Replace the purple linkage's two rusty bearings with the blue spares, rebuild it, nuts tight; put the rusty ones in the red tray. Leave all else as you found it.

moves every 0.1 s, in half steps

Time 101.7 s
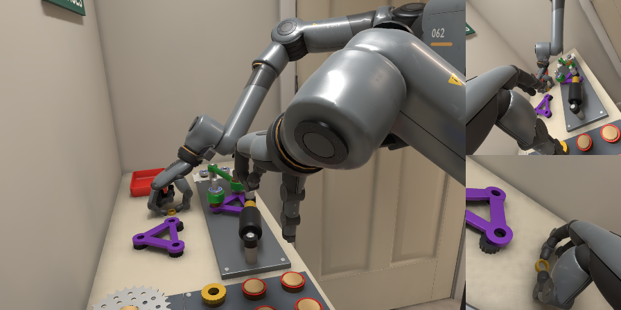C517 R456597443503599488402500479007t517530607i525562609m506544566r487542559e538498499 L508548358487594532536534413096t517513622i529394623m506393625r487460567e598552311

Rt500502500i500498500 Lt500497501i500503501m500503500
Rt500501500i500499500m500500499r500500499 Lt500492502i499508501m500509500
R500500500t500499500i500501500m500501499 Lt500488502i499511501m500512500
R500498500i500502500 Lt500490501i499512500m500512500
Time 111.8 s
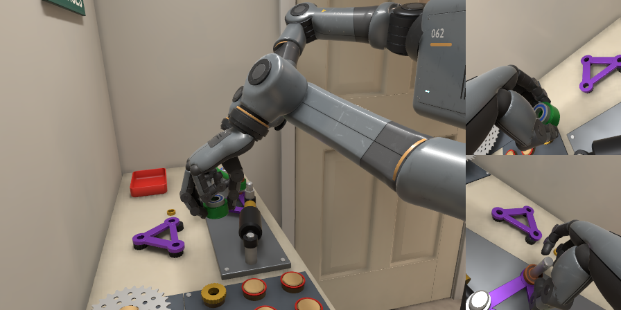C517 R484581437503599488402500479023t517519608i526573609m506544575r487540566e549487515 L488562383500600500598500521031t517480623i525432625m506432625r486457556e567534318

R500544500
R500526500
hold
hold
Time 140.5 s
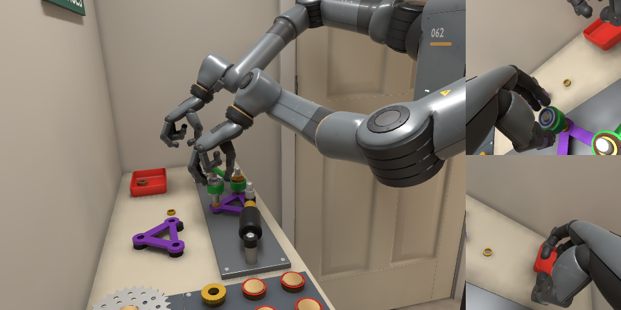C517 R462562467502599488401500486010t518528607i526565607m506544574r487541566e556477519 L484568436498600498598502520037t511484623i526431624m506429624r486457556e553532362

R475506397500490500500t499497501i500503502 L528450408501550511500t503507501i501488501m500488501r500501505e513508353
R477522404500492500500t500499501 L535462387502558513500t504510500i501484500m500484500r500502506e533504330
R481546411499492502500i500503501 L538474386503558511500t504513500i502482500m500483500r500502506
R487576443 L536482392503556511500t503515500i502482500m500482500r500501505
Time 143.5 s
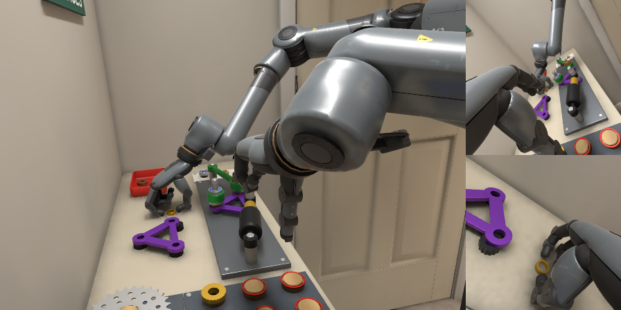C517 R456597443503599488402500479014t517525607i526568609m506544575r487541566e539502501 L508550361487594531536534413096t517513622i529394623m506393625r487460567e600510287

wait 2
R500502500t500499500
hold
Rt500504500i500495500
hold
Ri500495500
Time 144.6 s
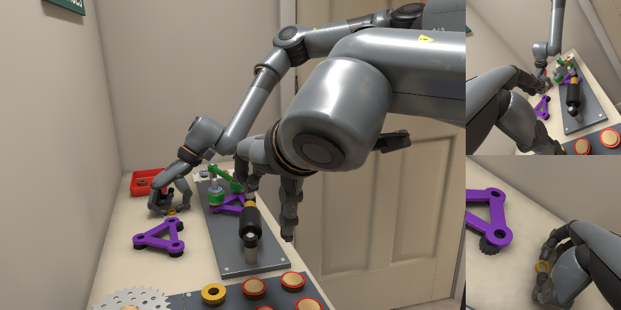C517 R456597442503599488402500479008t517528607i525561609m506544575r487541566e539502501 L508550361487594531536534413096t517513622i529394623m506393625r487460567e600510287

Rr500500497
Rt501504499i500496498m500500497
Rm500500497r500500497
Ri500495499m500500497r500500497
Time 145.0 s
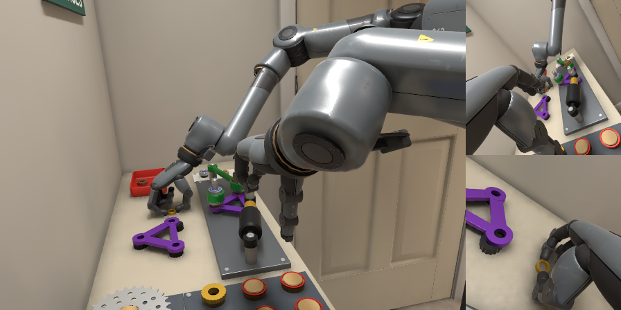C517 R456597443503599488402500479007t517529607i525561608m506544571r487541563e539502501 L508550361487594531536534413096t517513622i529394623m506393625r487460567e600510287

Rm500500497
Rm500500497r500500497
hold
Rt500503499m500500497r500501497
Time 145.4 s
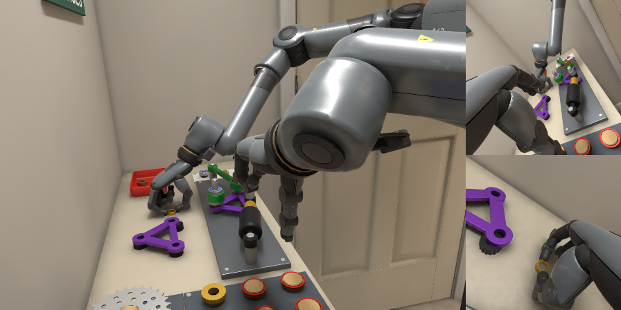C517 R456597443503599488402500479007t518529607i525561609m506544567r487541559e539502501 L508550361487594531536534413096t517513622i529394623m506393625r487460567e600510287

Rt500502500i500497499
Rm500501498r500501499
Ri500496498
Rt501503499
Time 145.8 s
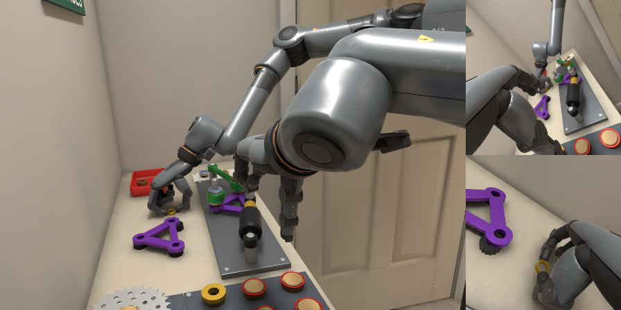C517 R456597442503599488402500479007t517529607i525561609m506545565r487542558e539502501 L508550361487594531536534413096t517513622i529394623m506393625r487460567e600510287

Rr500501499
Rm500500499
Rt500503499
hold
hold
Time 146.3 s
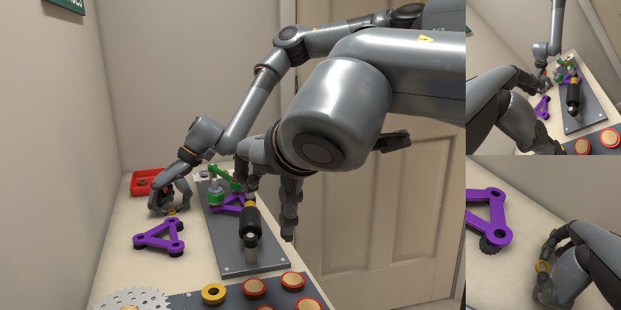C517 R456597442503599488402500479007t517529607i525561609m506545564r486543557e539502501 L508550361487594531536534413096t517513622i529394623m506393625r487460567e600510287

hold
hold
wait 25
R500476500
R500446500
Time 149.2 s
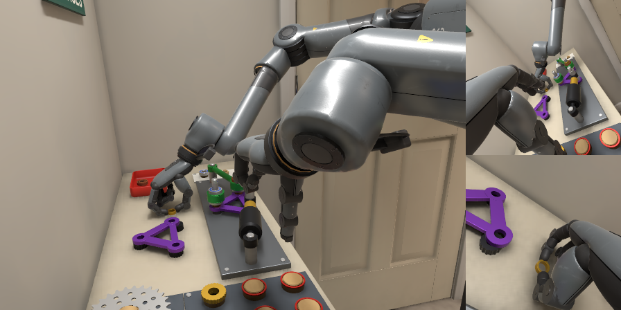C517 R456595443503599488402500479007t517529607i525561609m506545564r486543557e540501502 L508551361487594531536534413096t517513622i529394623m506393625r487460567e600510287

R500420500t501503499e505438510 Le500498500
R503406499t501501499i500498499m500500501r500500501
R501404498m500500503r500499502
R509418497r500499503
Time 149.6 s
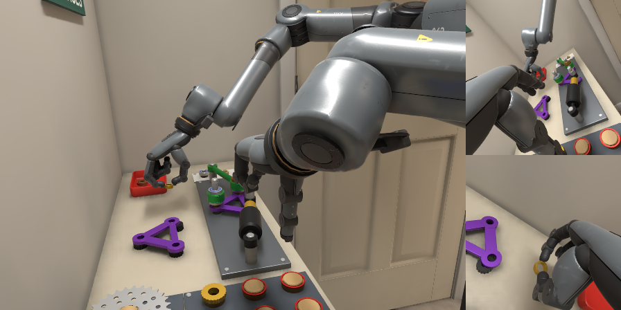C517 R456576443502599488402500479007t517529607i525561609m506545565r486543558e542487505 L508550361487594531536534413096t517513622i529394623m506393625r487460567e600510287

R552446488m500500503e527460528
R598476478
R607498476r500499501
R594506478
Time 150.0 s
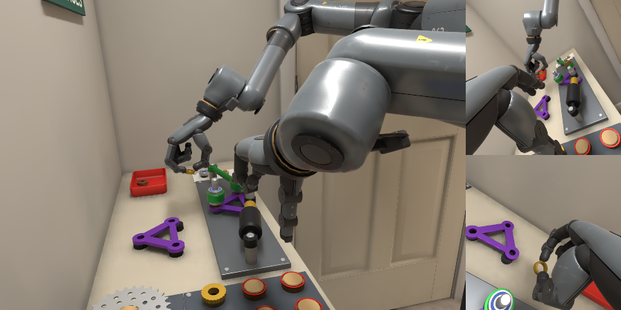C517 R472568439502599488402499479007t517529607i525561609m506545568r487542560e549482513 L508550361487594531536534413096t517513622i529394623m506393625r487460567e600510287

R571510482t501502499
R549508487i500497499m500500499r500501499
R525506494m500500498r500501498
Rt500503499
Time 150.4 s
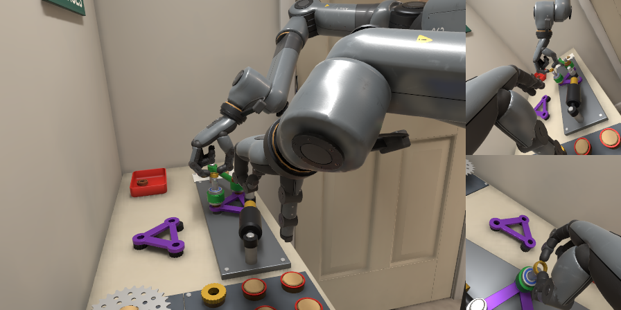C517 R484570436502599488402499479007t518529607i525561609m506545567r487542559e552484517 L508551361487594531536534413096t517513622i529394623m506393625r487460567e600510287

Rt500504499i500495499m500500498
Rr500500499
hold
Rt501503499i500497498
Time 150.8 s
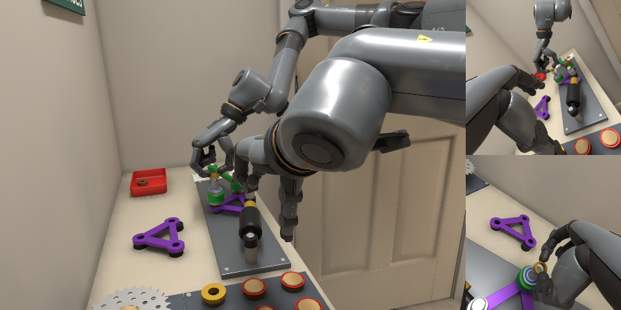C517 R484570436502599488402500479007t517529608i525560610m506545565r487542558e552484517 L508551361487594531536534413096t517513622i529394623m506393625r487460567e600510287

Rm500500502r500500501
Ri500498499r500500502
Ri500498499m500499503
Rr500499502
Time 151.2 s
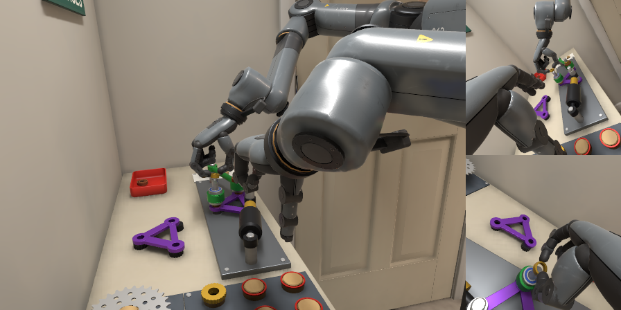C517 R484570436502599488402500479007t517529608i525560609m506544568r487542560e552484517 L508551361487594531536534413096t517513622i529394623m506393625r487460567e600510287

hold
hold
R499502497506500496500
R499504497516500489500e477476469
R499506497518500489500
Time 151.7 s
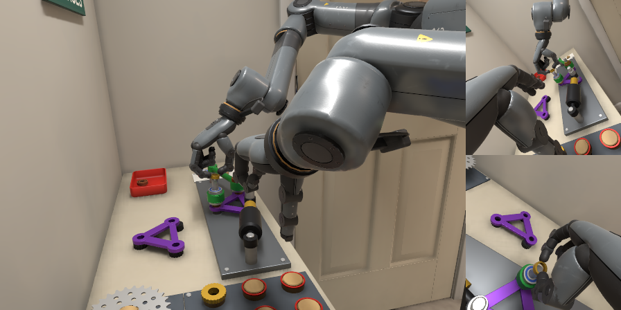C517 R484571436507600493402505479006t517529608i525560609m506544568r487541561e550482514 L508550362487594531536534413096t517513622i529394623m506393625r487460567e600510287

R498506499
R500506500
Rt500503499
hold
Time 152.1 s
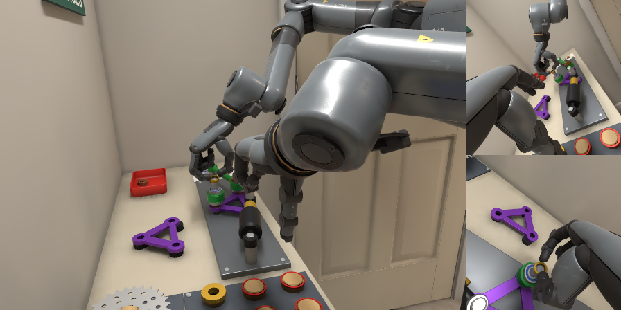C517 R484572436508600498402508480006t517529608i525560609m506544568r487541561e548481512 L508550361487594531536534413096t517513622i529394623m506393625r487460567e600510287

hold
hold
hold
R500510500
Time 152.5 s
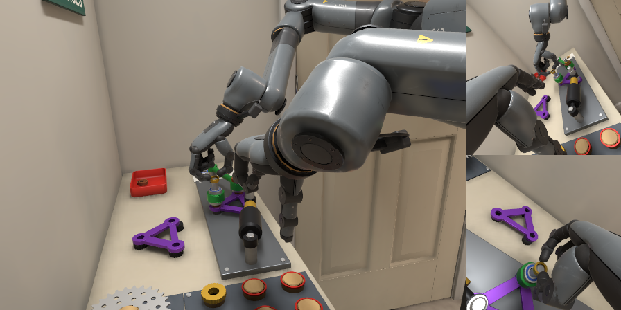C517 R484572436508600498402508480006t517529608i525560609m506544568r487541561e548481512 L508551361487594531536534413096t517513622i529394623m506393625r487460567e600510287

R500522500
R500526500
R500524500
R500514500
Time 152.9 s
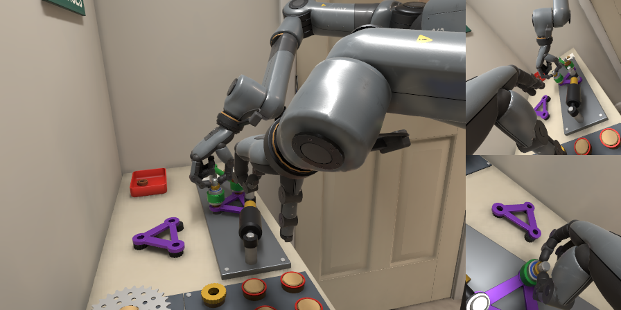C517 R484577436509600498402508480006t517529608i525560609m506544568r487541561e547484511 L508551361487594531536534413096t517513622i529394623m506393625r487460567e600510287

hold
hold
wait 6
R500500500t501502499i500499500
R500498500t500501500
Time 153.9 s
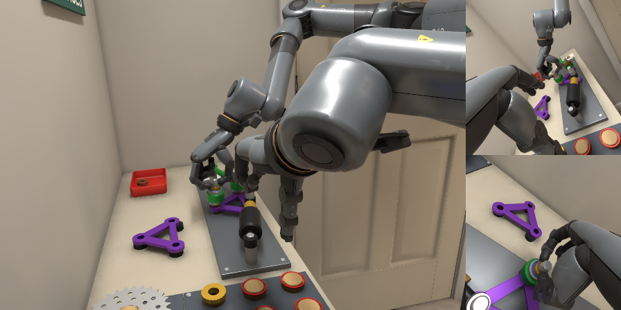C517 R484577436508600497402508480006t517529608i525560609m506544568r487541561e547484511 L508550361487594531536534413096t517513622i529394623m506393625r487460567e600510287

Rt500499500i500501500
R500492500t500498500
R500470500t500497500i500503500
R500448500t500499500i500504500m500500503r500500502
